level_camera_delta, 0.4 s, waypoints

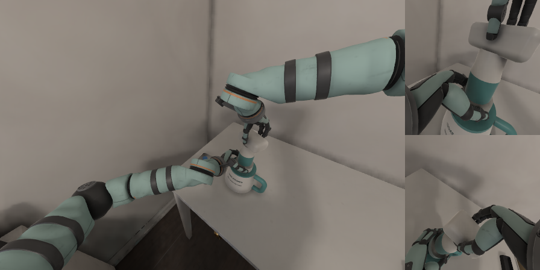R 165 282 340, 0 100 0, 89 0 46, 53, tips 13 9 104, 18 74 106, 4 74 105. L 157 403 339, 87 50 0, 0 0 -100, 59, tips 12 -4 105, 17 -76 105, 4 -76 105. Base. Head 0 26. Camera 523, 0 62 78, 100 0 0

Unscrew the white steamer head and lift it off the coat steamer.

R498474501500524500507t501496499i499505500m499505500 L501500500500500500485t505453487i499532495m500517497 B500500500
